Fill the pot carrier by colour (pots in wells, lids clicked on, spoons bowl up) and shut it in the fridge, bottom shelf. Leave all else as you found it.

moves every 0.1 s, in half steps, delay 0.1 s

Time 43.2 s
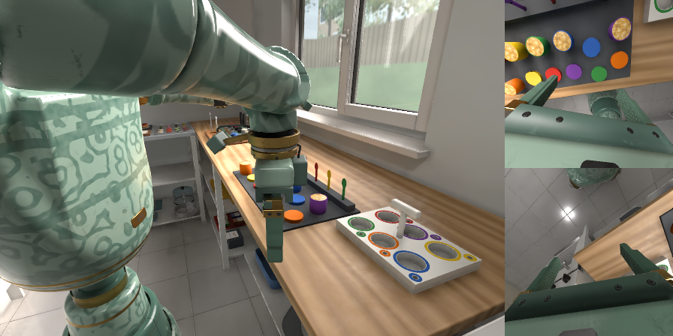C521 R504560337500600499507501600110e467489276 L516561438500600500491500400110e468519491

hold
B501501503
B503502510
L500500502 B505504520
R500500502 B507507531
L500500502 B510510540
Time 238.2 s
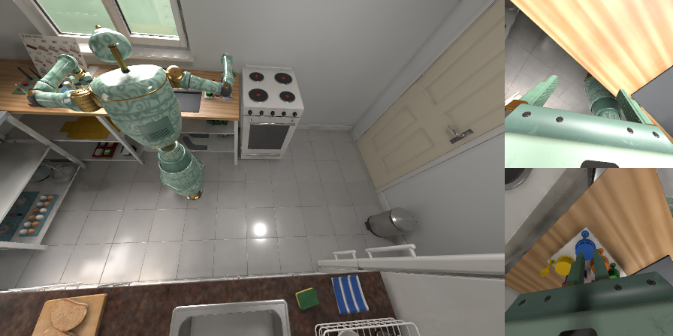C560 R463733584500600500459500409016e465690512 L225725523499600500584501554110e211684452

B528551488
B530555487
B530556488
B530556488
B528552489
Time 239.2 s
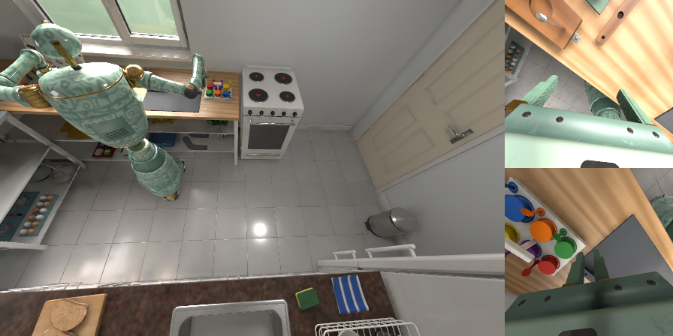C560 R413733572501600500452501412016e410690500 L171726530500600500588500547110e153684460

hold
hold
hold
hold
R499498504498498494534 L496504499502506499500
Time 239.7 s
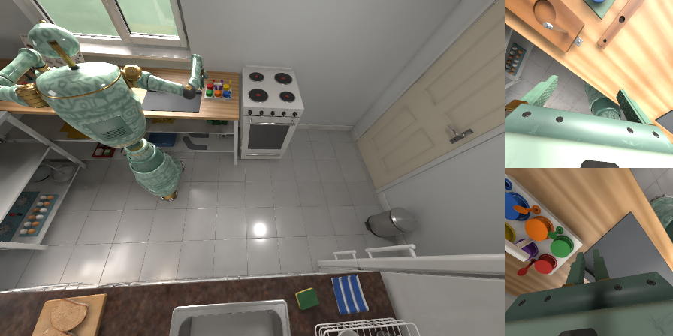C560 R412733571501600500452500413016e408690499 L169726530500600500589500547110e150684461

R503500512496494486500 L494508502506514500500
R505502519493490475500 L489516505513528503500
R506500530491486465500 L483524505520540505500
R508500537490482455500e501476551 L476526504523548510500
R509498543488480447500e497478561 L473522507525552516500
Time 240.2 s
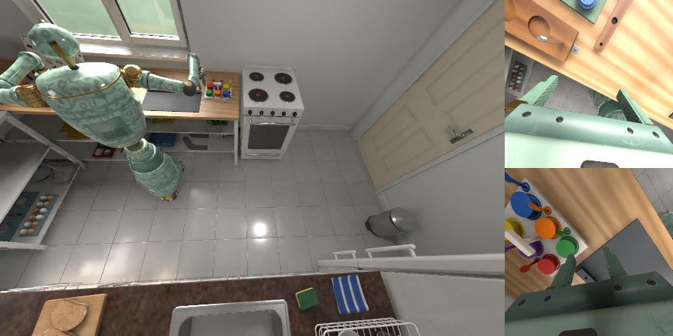C560 R413733576518598496458504409050e408687505 L167729531499600509596498528110e151689456

R510498547487478443500 L471516508524554521500
R509496549485478444500 L471512508523554523500
R508494547486478446500 L472506505521546523500
R508494547488478445500 L476502504516538523500
R509492549488478445500 L482498503511530520500
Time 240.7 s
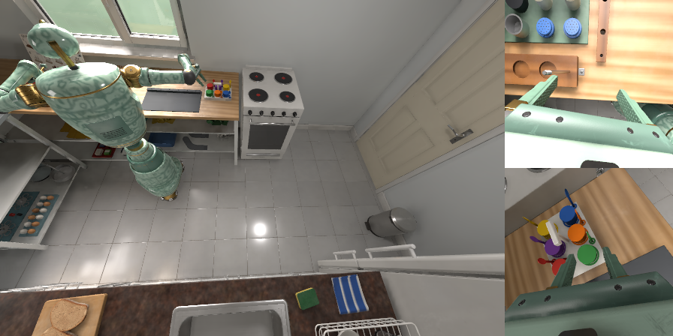C560 R415733590568573495483508402050e405677529 L158733533490594534596518480110e151696443

R505490550488480445500 L484496502508522516500
R502490547489482451500 L479492508509524520500
R501492541491484459500 L472486512512532528500
R500496531492488471500 L467478515516538535500
R499498521495492483500 L462468522517542541500
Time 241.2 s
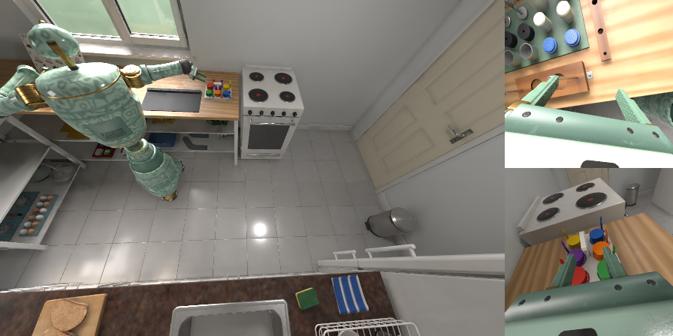C560 R416730601593536504503502400050e395674546 L156735530486589542584533457105e152696436

R499502513498496492500 L460456529519546549500
R501506504499502504500 L500502506500500500500 B500500500
hold
R498502501 L494502510503502505495
R496498501
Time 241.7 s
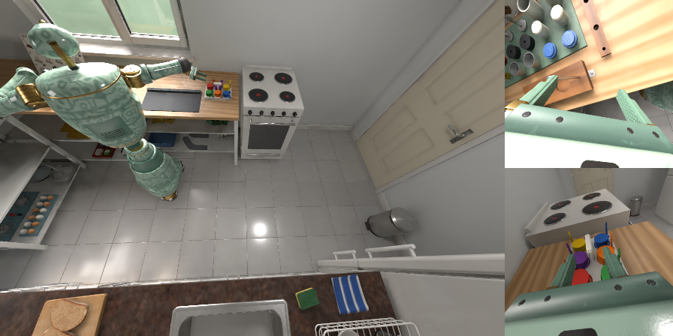C560 R417731602594533504504501400050e395673546 L155736529486589543579536451109e152695434

hold
L499502504
L501502502
L500502500
L501500498
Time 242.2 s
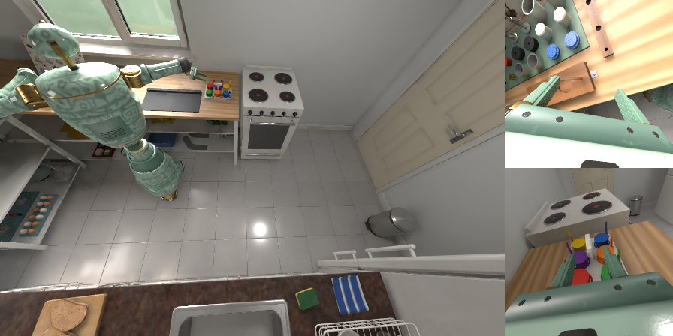C560 R416730603594533504504500400050e395674546 L155736530484588545578539451103e152695434

L506496492
L512488482
L518468475
L523448471
L524436473
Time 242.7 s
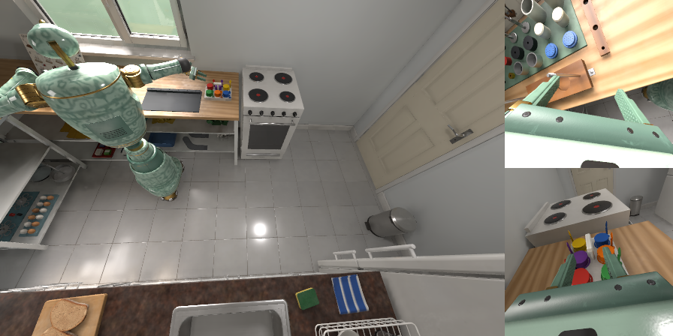C560 R416730603594533504504500400050e395674546 L158731526484588545578539451103e151690430

L522432475498500499507
L514440484501504502500
L504456493502508508500
L490474503507516517500
L478488510509526527500
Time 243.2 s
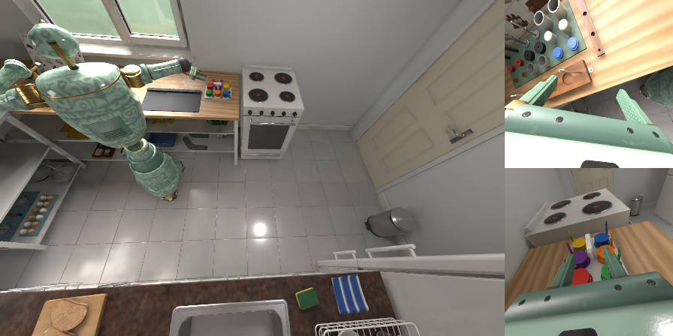C560 R416730603594533504504500400050e395674546 L161717521483587546575541449110e150685428

L469492514511534534500
L465490516511540543500
L468486513510540547500
L472482512509540549500
L476480512507540550500
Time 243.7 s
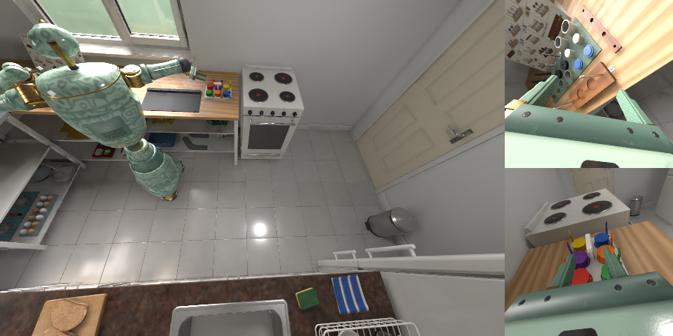C560 R416730603594533504504500400050e395674546 L153714525471573562533568435110e151681420

L480480511505538550500
L486482510502534547500
L492484508501530541500
L495486505500522533500
L497488505502516522500
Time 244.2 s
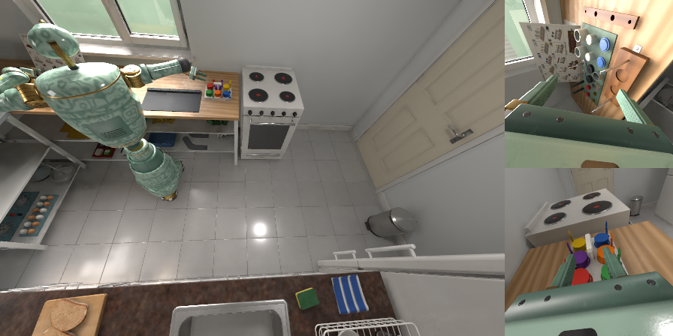C560 R416730603594533504504500400050e395674546 L149709528466559573484573434110e152678417

L499488504500516523500
L499488504499520529500
L502484508500526537500
L506482509500532546500
L510482508499534550500
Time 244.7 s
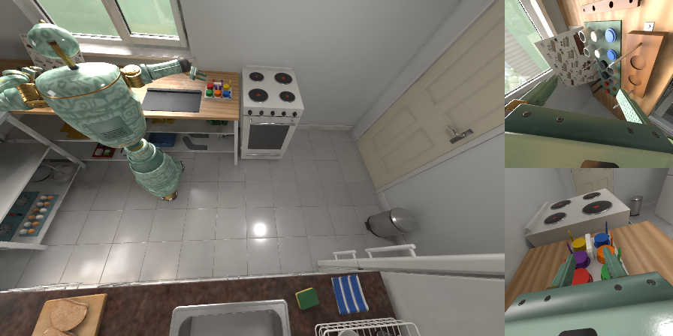C560 R416730603594533504504500400050e395674546 L149705530466548581448562441110e153675414

L515482509497534552500
L519482508497534552500
L521484509497534552500
L523486508497534552500
L527490507497534552500
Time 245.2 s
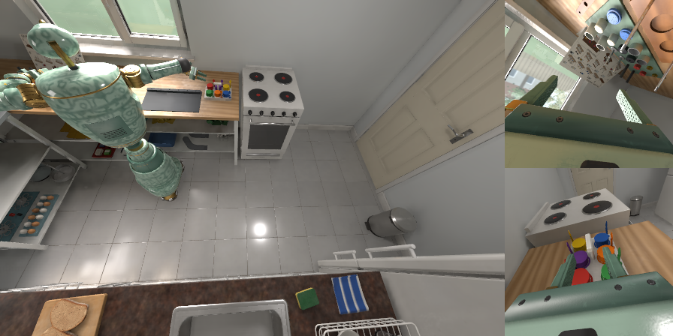C560 R416730603594533504504500400050e395674546 L153701532472536589413529461110e153673412

L518496506505516544500
L506500507519492532500
L498502507528476521500
L493502506533470514500
L493502504528474511500
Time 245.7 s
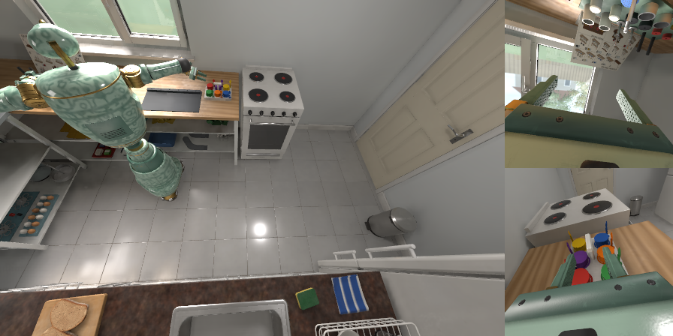C560 R416730603594533504504500400050e395674546 L156701534463513592407498463110e153683416

L494502502519482508500
L498500499509490504500
L499500498504496501500
hold
hold
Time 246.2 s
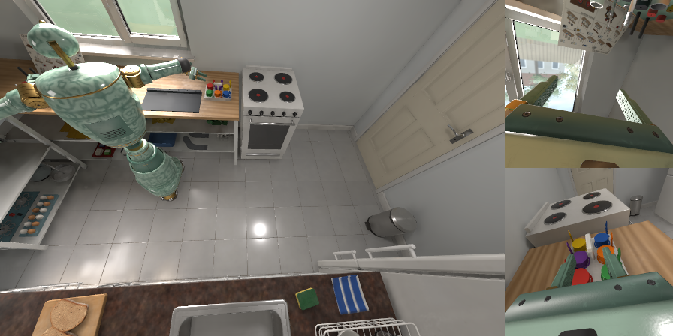C560 R416730603594533504504500400050e395674546 L155701534452500588412499452110e154691419

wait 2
R500498500 L500498500
Re501506496
R502498499
R502496499
R500496500501500498500e499500498
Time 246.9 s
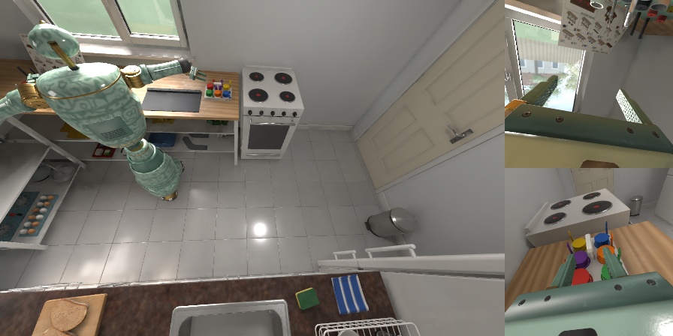C560 R416730603594533504504500400050e395674546 L155701534452500588412499452110e154692419

R500498500e499502498
Re499502498
R502498499e499502496
R502498499e501502496
R500498500e499502498
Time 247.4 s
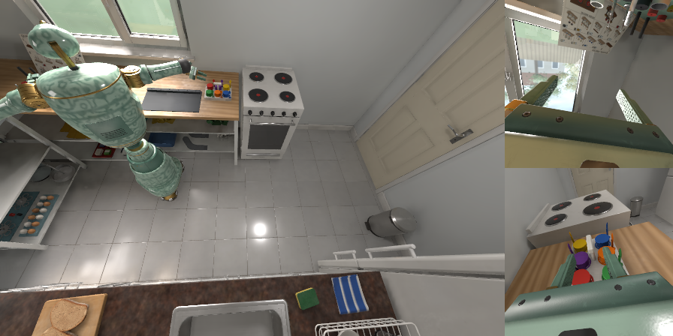C560 R416730603594532504504501400050e395675546 L155701534452500588412499452110e154692419

Re499502498
R499498502e499502498
Re499502498
R500498500500498500500e499500498
R500498500e499500496
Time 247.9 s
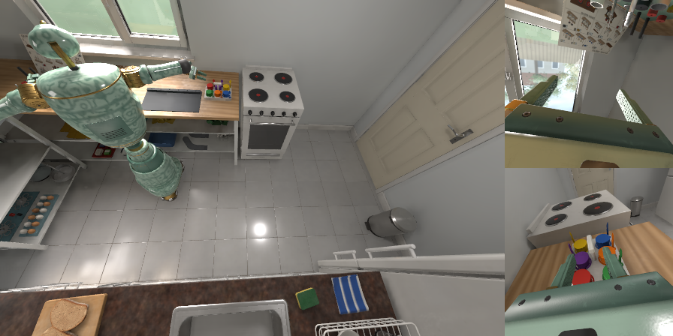C560 R416730603594533504504501400050e395676546 L155701534452500588412499452110e154692419

R498498501e499504498
Re506536484 Le500502500
hold
R503500497e508544477
Re509550473
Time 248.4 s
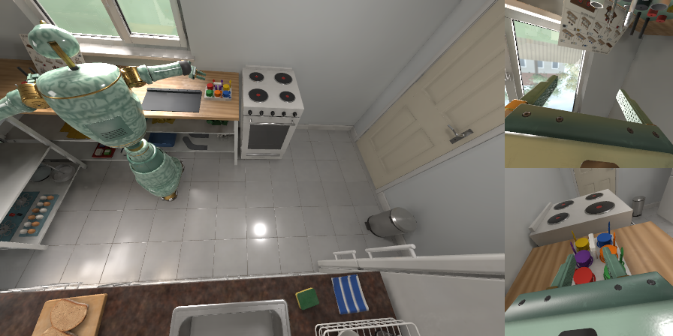C560 R414730604594533506506500400050e395677545 L155701534452500588412499452110e154692419

R512502491e510558468
Re509572463
Re504574462
Re497560472
hold
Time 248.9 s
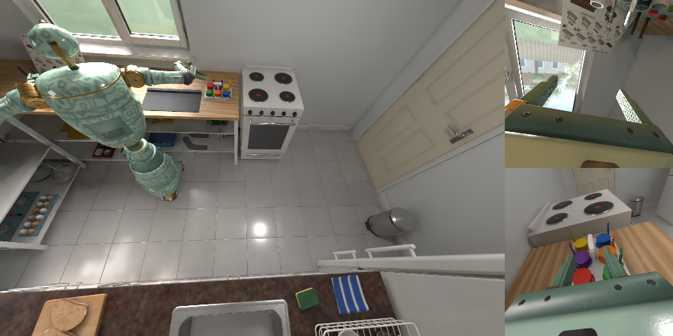C560 R416730603594534504504500400050e396694538 L155701534452500588412499452110e154691419

hold
R500500500
hold
hold
R510506499499498498496
R523518500
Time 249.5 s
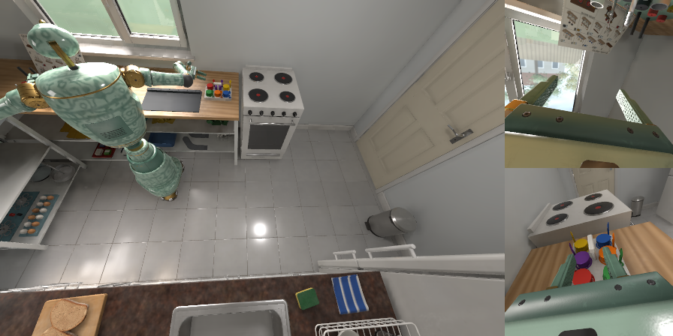C560 R416731603594533504504501400050e396694538 L155701534452500588412499452110e154692419

R541534499499500498500
R556546500501500498500
R562544500501498498500
R563538502499498498500
R561528503
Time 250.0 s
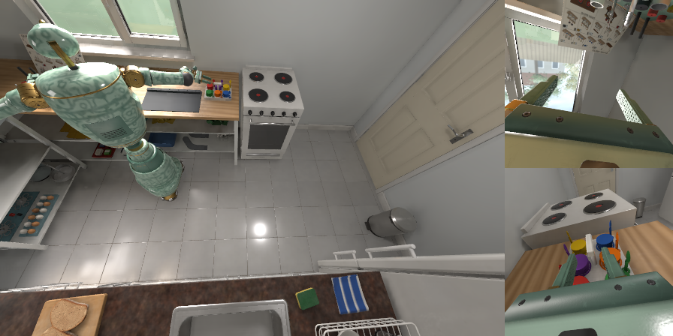C560 R429741603595531505505500400046e397693538 L155701534452500588412499452110e154691419

R558522501
R552514501
R544512501
R533508501
R523504502
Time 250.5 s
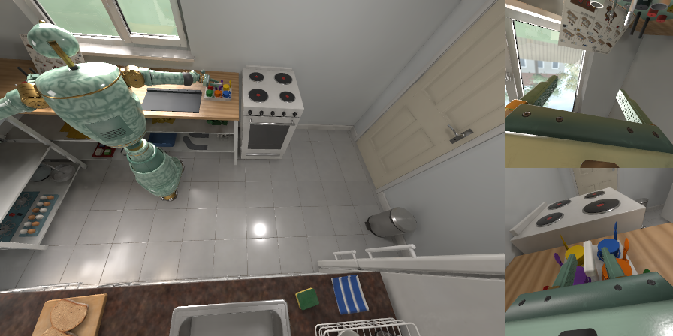C560 R443746603595530505505500400046e396693538 L155701534452500588412499452110e154691419

R513500501
hold
hold
R500500500500500500460
R500500500500500500460
